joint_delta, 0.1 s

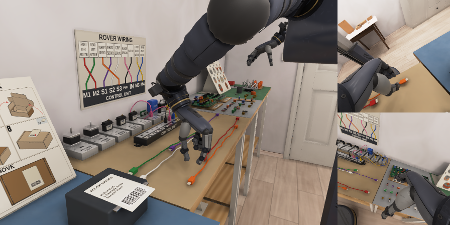R joints 85 82 -90 117 99 -46 13, 466 -275 290, -13 31 -94, 92 39 0, 96, tips 15 -12 123, 21 106 124, 4 106 125, -13 107 122, -28 104 102. L joints -56 63 21 115 76 -98 -137, 120 462 66, -7 15 -99, 88 47 1, 9, tips 15 -30 124, 15 -64 126, 6 -44 74, -10 -40 66, -22 -39 60. Torso joints 813. Base. Camera -299 825 335, 80 -54 -25, -55 -83 2

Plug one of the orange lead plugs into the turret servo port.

R500501500501501500499500 L524505458481492520500501t500500500i500500500m500500500r500500500l500500500 B500500500
